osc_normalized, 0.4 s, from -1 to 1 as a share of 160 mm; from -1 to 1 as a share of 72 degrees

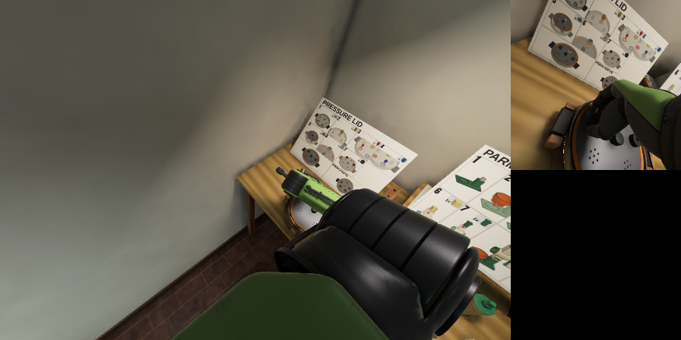R 286 -433 85, 0 1 -100, -13 -99 -1, 25, tips 15 27 125, 25 67 125, 7 66 125, -10 43 56. Base. Head -37 54. Camera 110 -44 785, 46 -35 -81, -60 -80 0

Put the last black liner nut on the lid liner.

[0.000, 0.002, -0.001, -0.014, 0.000, 0.545, 0.30, 0.002, -0.032, -0.005, -0.004, 0.010, 0.000, 0.000, 0.020, 0.001, 0.000, -0.011, 0.038, 0.000, 0.000, 0.000, 0.000, 0.000]
